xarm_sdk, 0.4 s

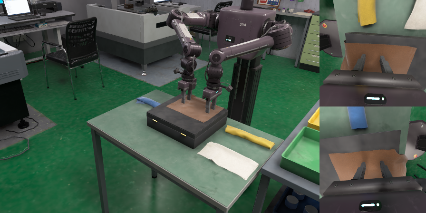R 523 -53 103, 0 0 -100, -100 1 0, 42. L 520 106 103, 0 0 -100, 100 -1 0, 43. Base. Camera 1622 733 797, -65 -58 -48, -67 74 1
right.set_servo_cartesian([522.6, -52.7, 103.4, -179.9, 0.0, -90.5])
right.set_gripper_position(327)
left.set_servo_cartesian([520.4, 105.6, 103.4, 180.0, 0.2, 89.5])
left.set_gripper_position(331)
base.move(0.0, 0.0, 0.0)

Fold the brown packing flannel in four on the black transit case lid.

right.set_servo_cartesian([522.2, -53.0, 101.6, -180.1, -0.1, -90.5])
right.set_gripper_position(304)
left.set_servo_cartesian([520.5, 105.4, 101.6, 179.8, 0.1, 89.5])
left.set_gripper_position(308)
base.move(0.0, -0.1, 0.0)
